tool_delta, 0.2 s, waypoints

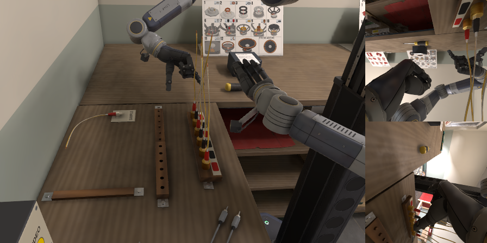R 22 398 809, 28 61 -74, 93 0 36, 71, tips 15 -12 123, 15 105 124, 6 43 74, -10 40 66, -22 39 59. L 162 297 727, -46 -46 76, -39 -66 -64, 0, tips 15 -41 123, 22 -51 126, 4 -50 125, -12 -51 122, -27 -53 109. Base. Camera 493, 2 56 83, 100 -3 0

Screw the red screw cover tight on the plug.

R499499506494498496479t500515501i500482497m500500499r500500500l500500499 L500500500500500500500t500498499i499503499m500501500r500500500l500500500
